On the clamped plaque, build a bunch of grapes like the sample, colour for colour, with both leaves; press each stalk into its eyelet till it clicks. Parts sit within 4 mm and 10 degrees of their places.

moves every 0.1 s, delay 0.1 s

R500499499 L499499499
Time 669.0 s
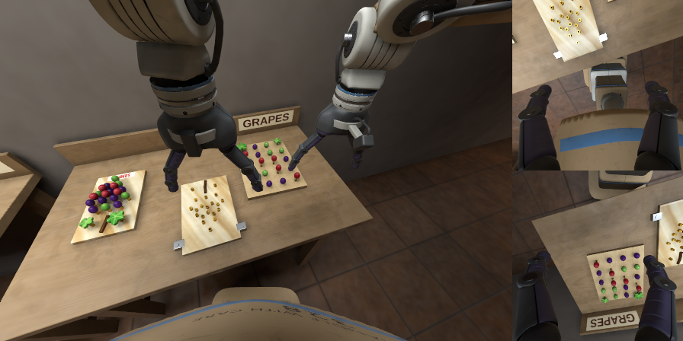C548 R539573320500600500400500499126t500426646i500574647e582492287 L482560295500600500600500501126t500575646i500426647e428483279

B500502505
B499508517
L499499498 B499516532
R495498498 B498524547
B497529558
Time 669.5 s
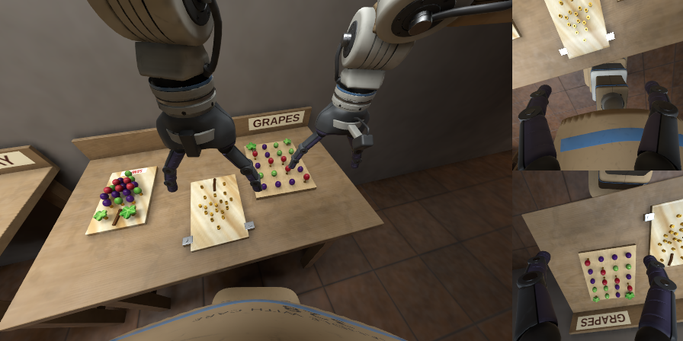C548 R539573320500600500400500499126t500426646i500574647e583492286 L481560295499600500600501501126t500575646i500426647e429483280

B497533566
B497534568
B496534569
B496531564
B497526552
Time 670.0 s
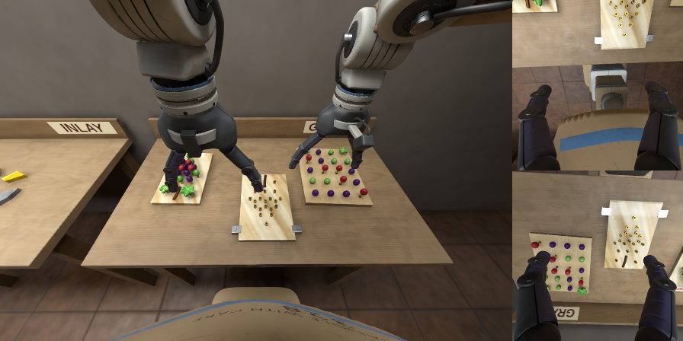C548 R539573320500600500400500499126t500426646i500574647e586492285 L482560295500600500600500501126t500575646i500426647e432483280

B498520540
B499513525
hold
hold
hold
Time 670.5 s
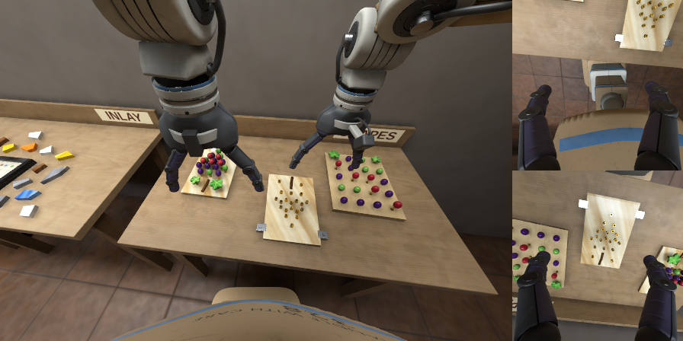C548 R540573320500600500400500499126t500426646i500574647e583492287 L482560295500600500600500501126t500575646i500426647e430483279

hold
hold
R508502502502499500500t500508500i500492500 L488499499e491498497
R520506507504497500500t500512500i500488500 L477499499e479495492
R532511512506495501500t500511500i500489500 L465499498e467497491
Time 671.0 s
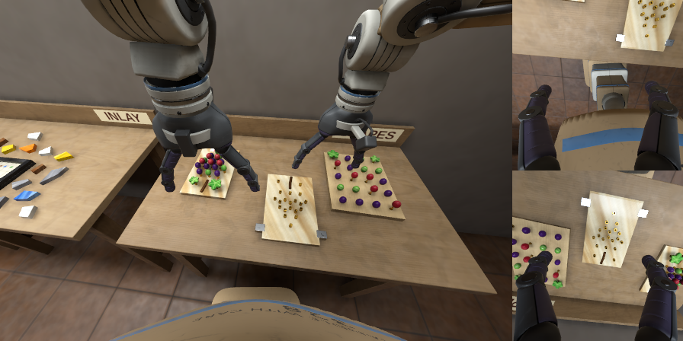C548 R542574322500600502400500498121t500431647i500568647e584492287 L479560295500600500600500501126t500575646i500426647e427483278

R539514515507494501500t500508499i500490499 L456499498
R543515517508494501500t500506500i500489500 L451499498
R543514517508494501500t500505500i500489500 L451499498
R543515517509494501500t500506500i500488500 L450499499e462504484
R543515517509494500500t500507500i500489500 L451498499e467500477
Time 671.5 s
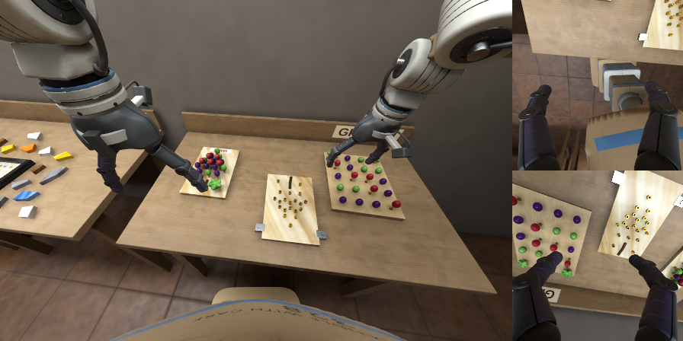C548 R564582331496599515401498487091t500444646i500551647e602498284 L455560295501600500600499501126t500575646i500426647e405483273

R543515517509494500500t500508500i500489500e531522490 L455498498e471501477
R543515517508494501500t500508500i500495500e531526490 L460499498
R540514516508495501500t500508500i500496500e528527489 L469499499
R536512514508496500500t500508500e523525490 L478499499
R528509511506496500500t500498500i500495499e516518492 L488499499
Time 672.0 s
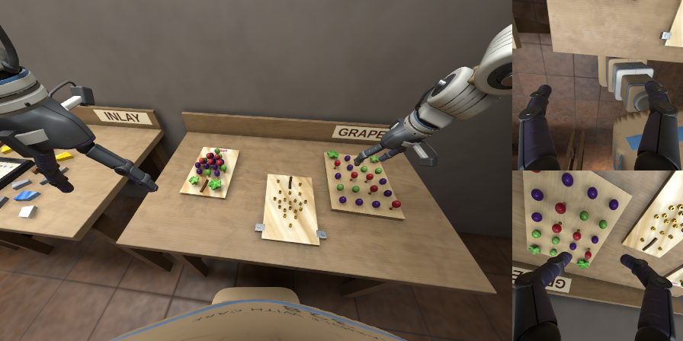C548 R586591341492596528403499476067t500456646i500540647e619510278 L434560295501600500600499501126t500575646i500426647e389486262

R520506507504497500500t500509499i500481497e509509494
R511503503t500504500i500495500
Rt500514498i500489498
Rt500499500i500510501
hold
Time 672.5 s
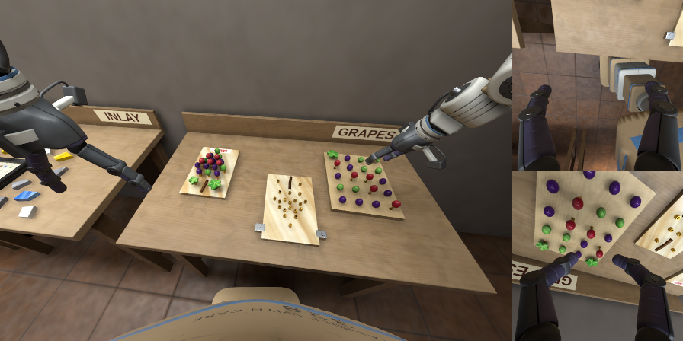C548 R594594345491594533404500473043t500467645i500527645e624516274 L432560295500600500600500501126t500575646i500426647e387486261

hold
R499498499
R498497499 L499498498
R498496499 L498498497
R498497498
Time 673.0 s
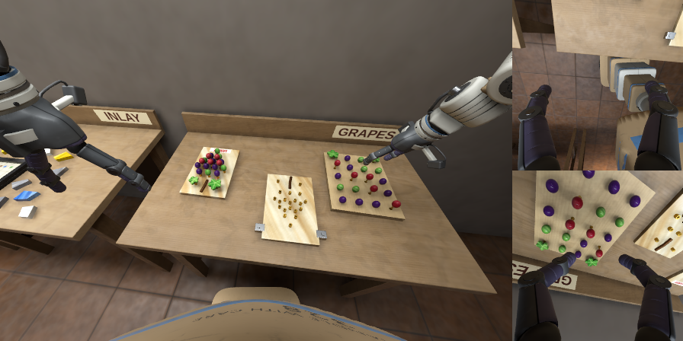C548 R593593345491594533404500473060t500462646i500538646e624515274 L431560295500600500600500501126t500575646i500426647e388486261

hold
hold
R494501494t500502500i500498500
R488505488501499499500t500512500i500488500
R481510481502495497500
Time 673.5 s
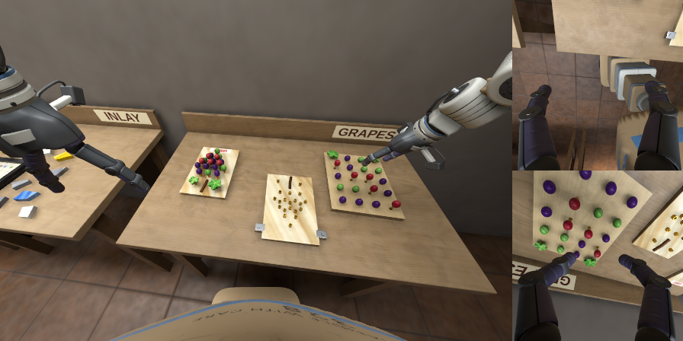C548 R592594343491594533404500473057t500463646i500537646e624515274 L431560294500600500600500501126t500575646i500426647e387486260

R475514475502491494500t500503500i500495500
R472518473503489493500t500512497i500482495
R473521474503488493500t500504499i500494499e494509512
R480526480503489493500t500513497i500483495e494514514
R488529488502490494500t500497502i500506503 L500499499
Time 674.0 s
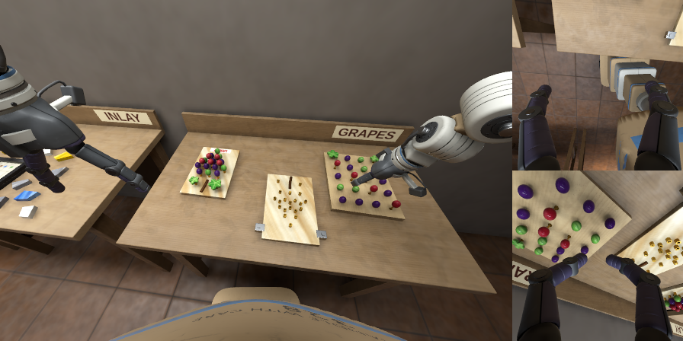C548 R579604331496593537411513456025t500478644i500519644e624518277 L431560295500600500600500501126t500575646i500426647e388486261

R495526495501494497500
R499519498i500510503
R500510498
Rt500499500
R499498499500499500500
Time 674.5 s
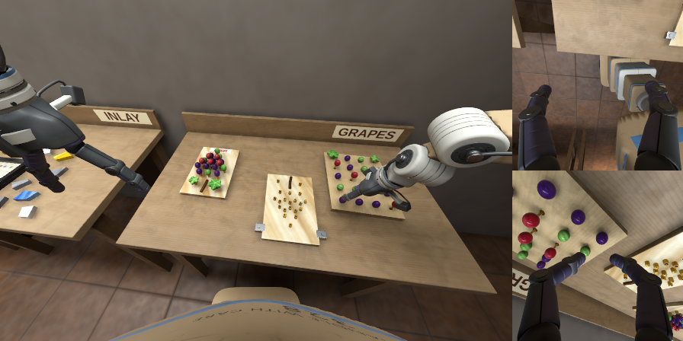C548 R577615329497593538415517451033t500475646i500525647e622524281 L431560294500600500600500501126t500575646i500426647e387486260

hold
R500498499
R500501499
R500511501
R499521503
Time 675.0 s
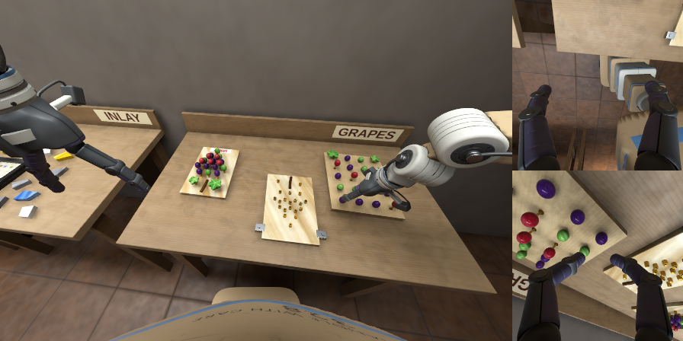C548 R577615329497593538415517450034t500475646i500525647e622525281 L431560295500600500600500501126t500575646i500426647e388486260

R498525505
R499525504501501500500
R500519502
R500512500t500506500i500494500e500514503
R499506498e501511500
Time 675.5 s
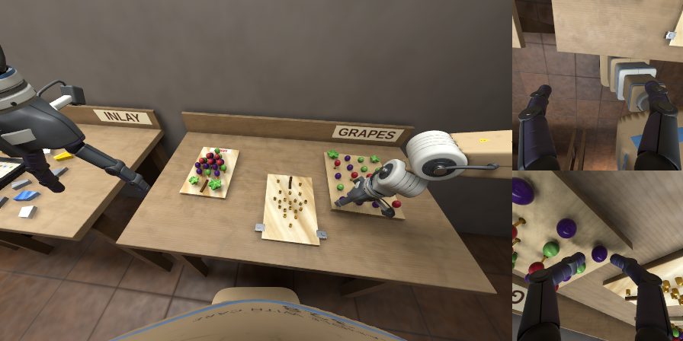C548 R577628332497592538415518451034t500475646i500525647e620533285 L431560294500600500600500501126t500575646i500426647e388486260

R500502499t500506500i500494500
R500500499t500506500i500494500
Rt500505500i500494500
Rt500503499i500496499
Rt500507496i500489495
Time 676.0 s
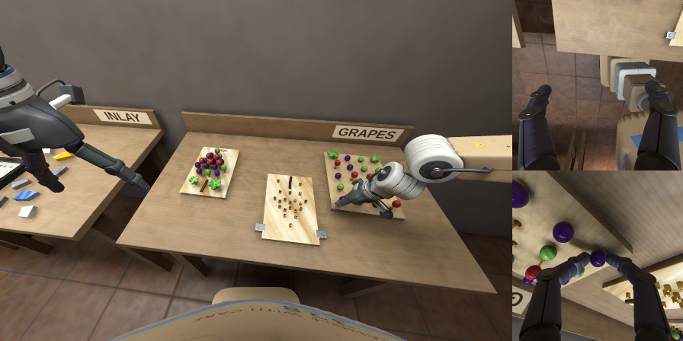C548 R577629332497592538415518451020t500482647i500519648e621535285 L431560294500600500600500501126t500575646i500426647e388486260

R500497499t500512495i500482492
R500494499t500513494i500480491
R499488499t500513495
R499482499
R498471499i500480492
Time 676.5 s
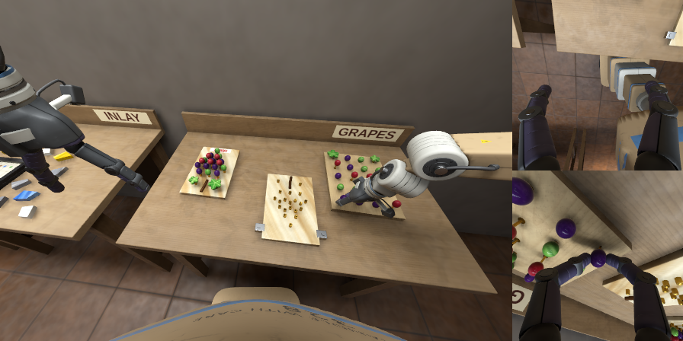C548 R576626332497592538415518451017t500484645i500518646e621534284 L431560294500600500600500501126t500575646i500426647e388486260

R493465500
R478469504
R462479507500501499500e466482526
R453489509e454486532
R450496509500502500500
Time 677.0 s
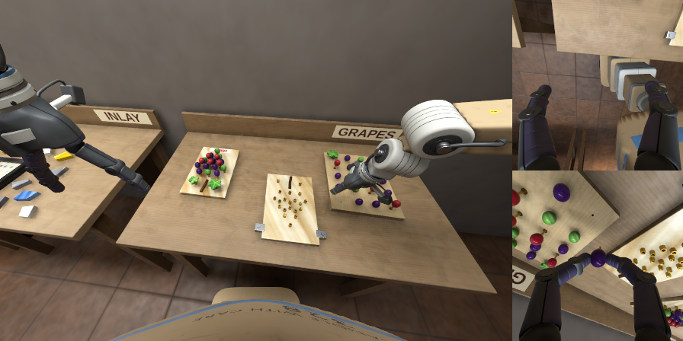C548 R568613333497592538415518451017t500484645i500518646e614525289 L431560295500600500600500501126t500575646i500426647e387486261

R450499508
R452501508
R463511506500500500500
R475520504500501500500
R489520502
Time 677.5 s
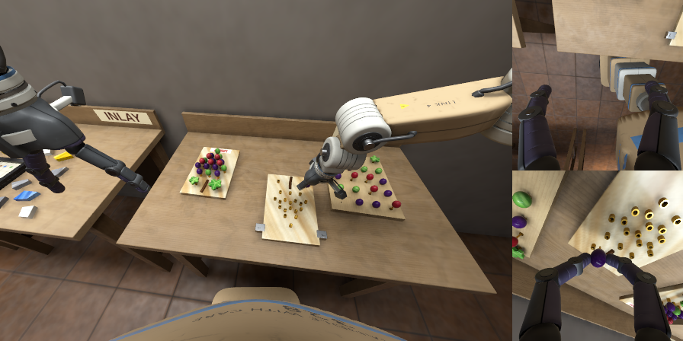C548 R542616338499593538414518453017t500484645i500518646e590525301 L431560294500600500600500501126t500575646i500426647e388486260

R497516500
R501509499
hold
hold
hold
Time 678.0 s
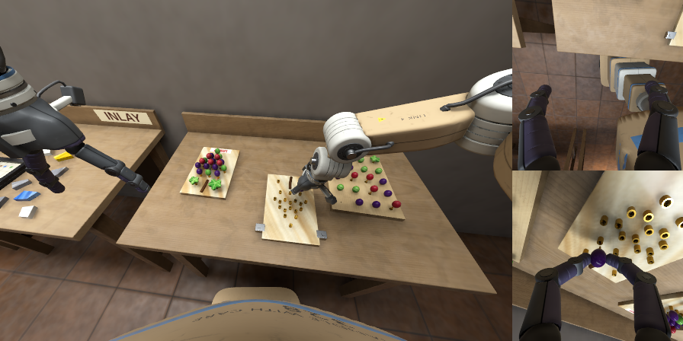C548 R540623339499592538413518454017t500484645i500518646e586531303 L431560294500600500600500501126t500575646i500426647e388486260

hold
hold
R502499498
R503499498
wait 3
R501502500499500503500t500518492i500471486
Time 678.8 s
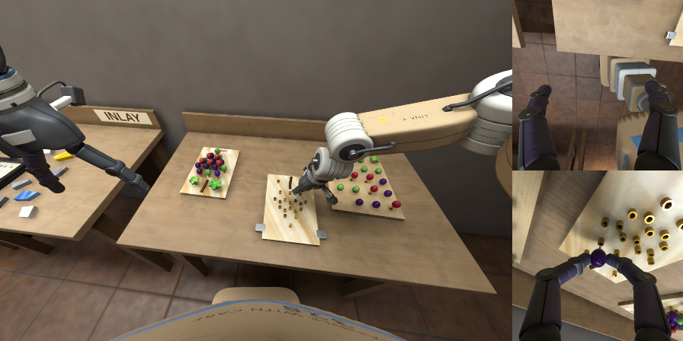C548 R541623339499592538413518454017t500484645i500518646e587531303 L431560294500600500600500501126t500575646i500426647e388486260

R502506502497500504500t500522490i500467482
R502507502498500503500i500466482
R501506500
hold
hold
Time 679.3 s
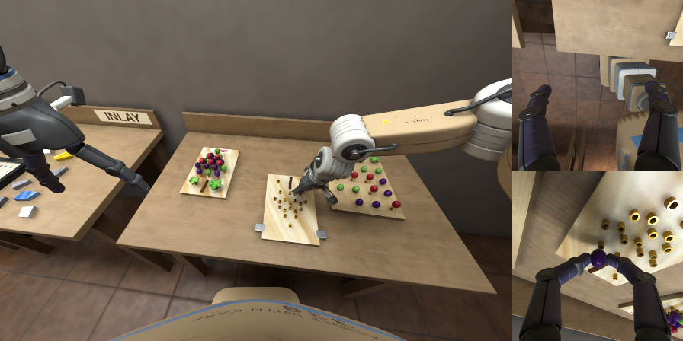C548 R541625340495593536413513453016t500484645i500517646e590534302 L431560294500600500600500501126t500575646i500426647e388486260

R500499499
hold
R501500499
R501504499e497500501
R501509498e497504501
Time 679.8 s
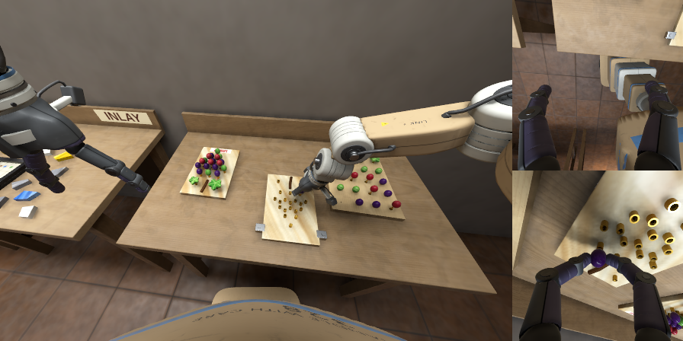C548 R541627340495593536413513453016t500484645i500517646e590534303 L431560294500600500600500501126t500575646i500426647e388486260

R501508498
R501509498
hold
R501507498
R501501498
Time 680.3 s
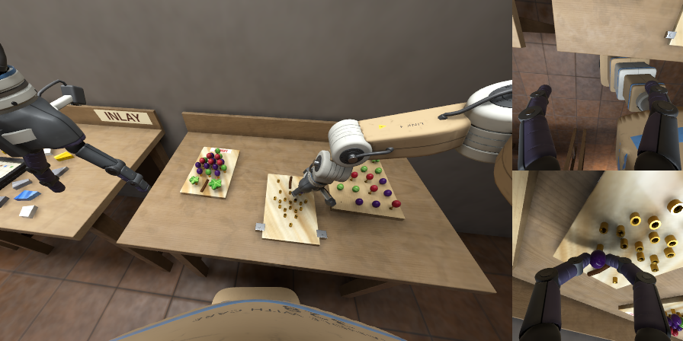C548 R541628340495593537413514453016t500484645i500517646e589534303 L431560295500600500600500501126t500575646i500426647e388486261

R501495498
R501495498
Rt500523489
hold
hold
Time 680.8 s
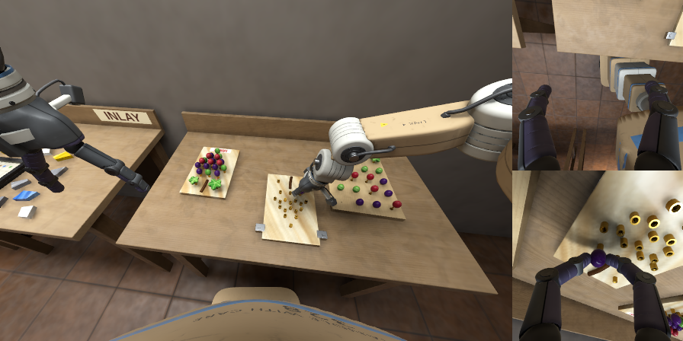C548 R541627339495593536413513453016t500484645i500517646e589533302 L431560294500600500600500501126t500575646i500426647e388486260

Rt500517493i500474488
Rt500506498i500491497
Rt500499500i500501500
Rt500497500i500503500
Rt500496500i500504500
hold
Rt500497500
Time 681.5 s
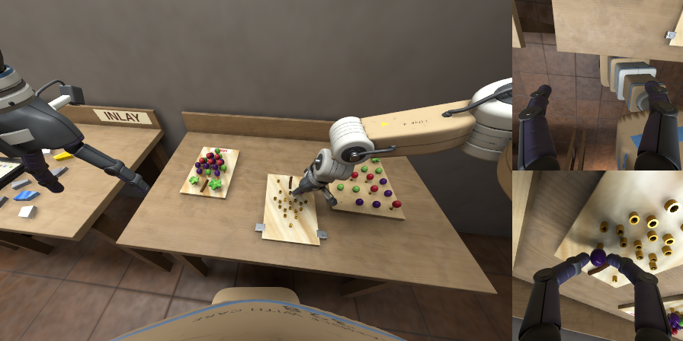C548 R541626339495593536413513453023t500480646i500520647e589533303 L431560294500600500600500501126t500575646i500426647e388486260

hold
R500499499t500498500i500501500
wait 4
R500497499
R500495499
R501489499
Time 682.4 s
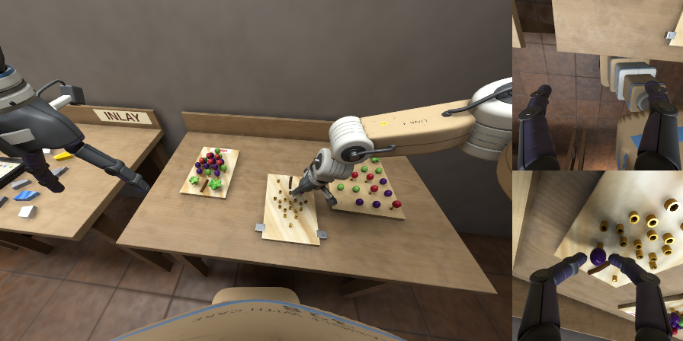C548 R541626340495593536413513453030t500476646i500523647e589533303 L431560294500600500600500501126t500575646i500426647e388486260

R504483499
R515479500
R527479503501499499500t500499500i500501500
R538487505
R545495505501498499500t500498500i500502500
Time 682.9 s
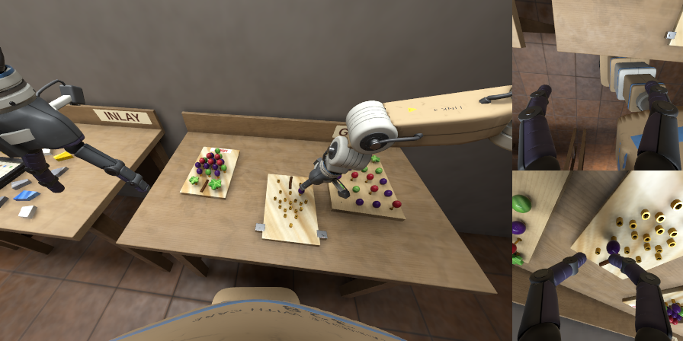C548 R549617341495593537413514453031t500476646i500523647e595528300 L431560294500600500600500501126t500575646i500426647e388486260

R547499505501498498500t500499500e534499482
R547499506e528498483
R542499505501499499500
R536500504501499499500
R528503503
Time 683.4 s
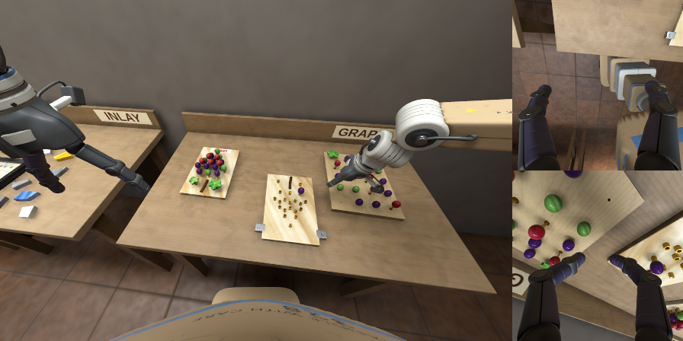C548 R572618344496593538415517450033t500475646i500525647e613528290 L431560294500600500600500501126t500575646i500426647e387486260

R518505502
R509503500
R503500499
hold
R499499499
R499501499
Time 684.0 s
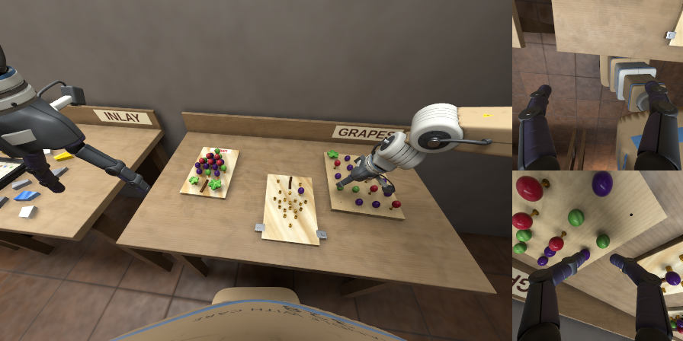C548 R579619345497592538415517450033t500475646i500525647e618529286 L431560294500600500600500501126t500575646i500426647e387486260

R499512499
R500523499
R500521499
R500514499t500505500i500494500
R500506499
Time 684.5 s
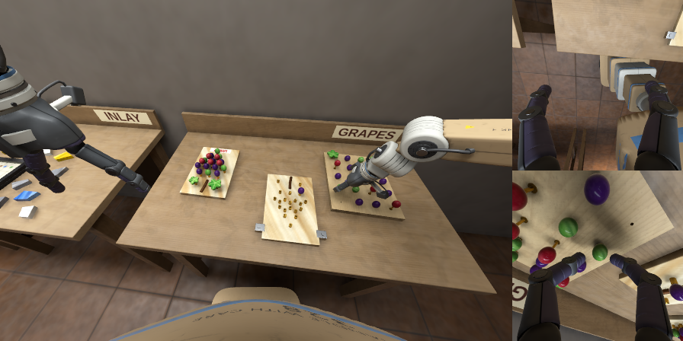C548 R579626345497593538415517450033t500475646i500525647e617534288 L431560294500600500600500501126t500575646i500426647e387486260

R500503498t500505500i500494500
Rt500505500i500494500
Rt500505500i500494500
Rt500501500i500497499
Rt500505498i500490496
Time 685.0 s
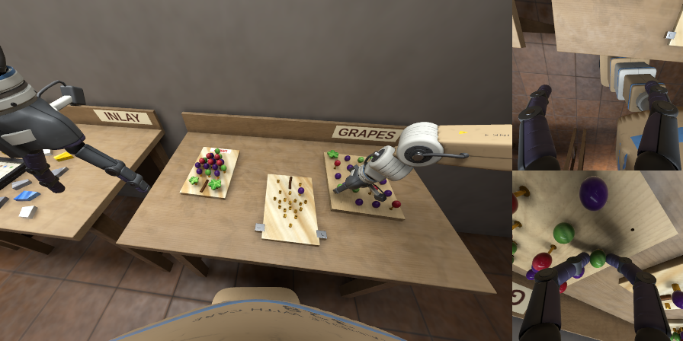C548 R579630345497592538415517450020t500482647i500518648e617536288 L431560294500600500600500501126t500575646i500426647e387486260

R500497499t500510495i500483492
R500494499t500514494i500480491
R499488499i500481492
R499482499i500481492
R498472499e498481499
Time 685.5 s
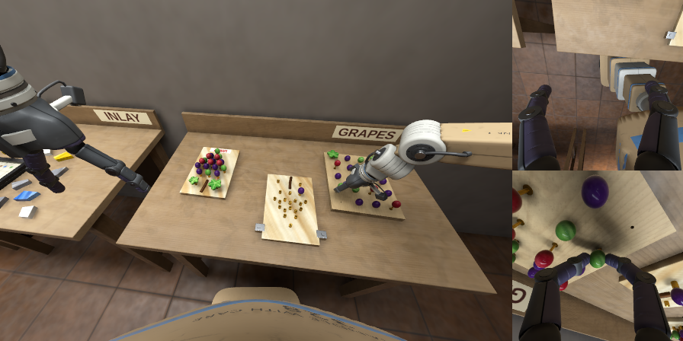C548 R579627345497592538415517450018t500482646i500517646e617534288 L431560294500600500600500501126t500575646i500426647e387486260

R493464498e496478500
R478468497
R463479496500501500500
R453490495
R449495495499501499500
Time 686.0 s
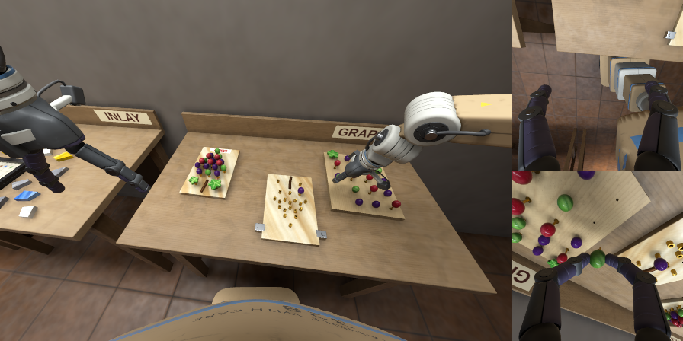C548 R570614345497592538415517451018t500482646i500517646e613526290 L431560294500600500600500501126t500575646i500426647e387486261

R450499494e456496523
R449499494500501500500e455497520
R451499494e457500516
R452501494500501501500e455503514
R462511495
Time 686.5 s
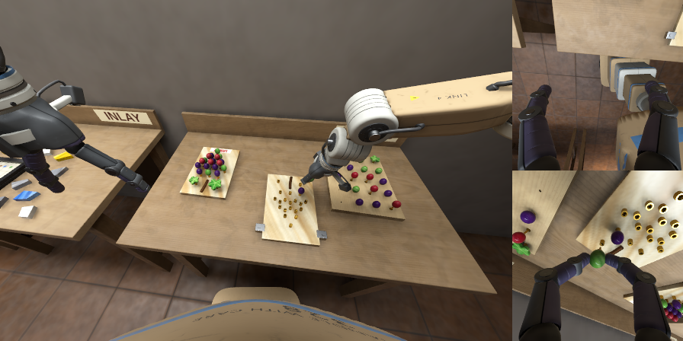C548 R544613342498593538414518452018t500482646i500517646e590524301 L431560294500600500600500501126t500575646i500426647e388486260

R476520496
R489521498
R498515499
R501508498
R501502498
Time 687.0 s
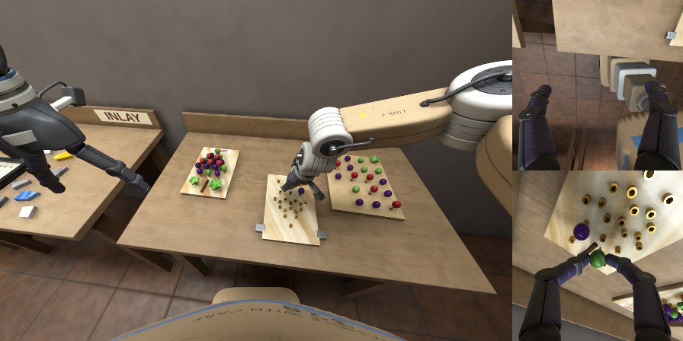C548 R532622341498593537413517453018t500482646i500517646e579530304 L431560294500600500600500501126t500575646i500426647e388486260

hold
hold
R501503499500500499500t500516494i500477490
R500507498t500522490i500468484
R500509498t500523489i500467482
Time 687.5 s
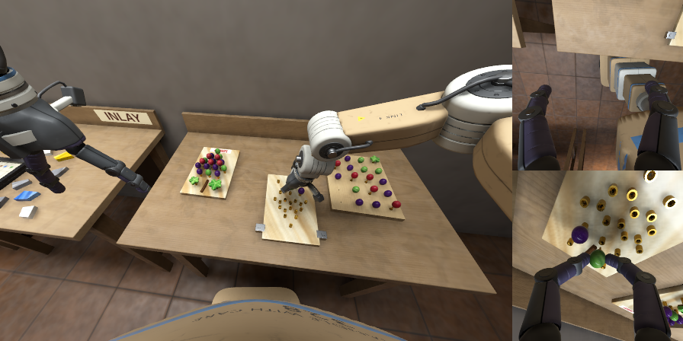C548 R532624341498593537414518453017t500483646i500517646e578531305 L431560294500600500600500501126t500575646i500426647e388486260

R501509499
R501509499
R501509498
R501508498
R501509498
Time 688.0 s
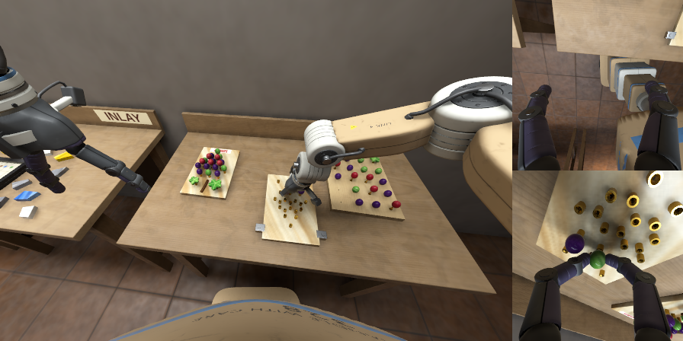C548 R531628341499592538414518453016t500483645i500516646e577535305 L431560294500600500600500501126t500575646i500426647e388486261

R501508498
R501507498
R501501498
R501495499
R501495499
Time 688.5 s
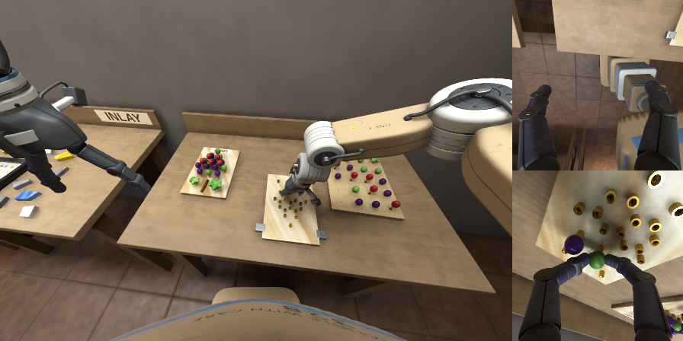C548 R532628341499592538414518453016t500483645i500516645e577535305 L431560295500600500600500501126t500575646i500426647e388487261

hold
hold
hold
Rt500517493i500474488
Rt500506498i500491497
Rt500499500i500501500
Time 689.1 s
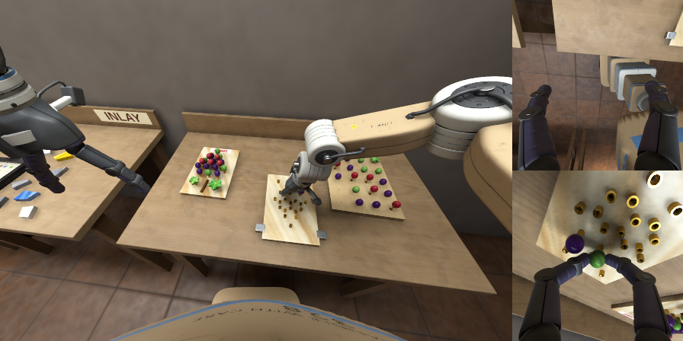C548 R532628340498593537414518453017t500483645i500516646e578535305 L431560294500600500600500501126t500575646i500426647e388486260

Rt500497500i500503500
Rt500496500i500503500
hold
Rt500499500i500502500
Rt500499500i500502500
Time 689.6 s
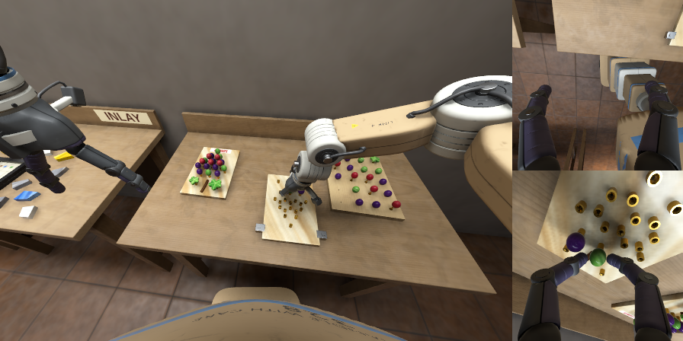C548 R532627341499593538414518453026t500478646i500521647e578534305 L431560294500600500600500501126t500575646i500426647e388486260

R500499498i500502500
Rt500499500
hold
R500497499t500499500
R501495499
R502488499
R504482500e503485498
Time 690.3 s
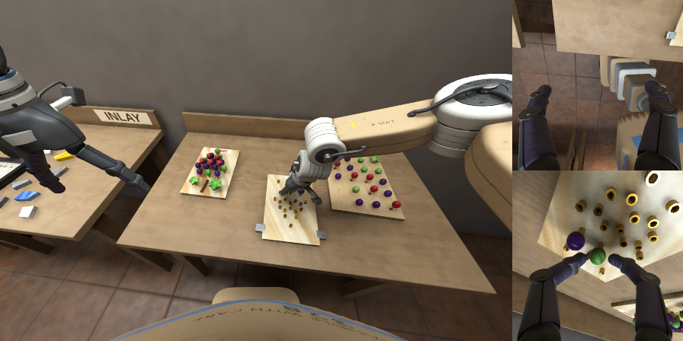C548 R531626341499593538414518453029t500477646i500523647e578534305 L431560294500600500600500501126t500575646i500426647e388486260

R516478504
R529479509t500499500i500501500
R540487513500499500500
R547495516i500502500
R548498516500499500500i500501500
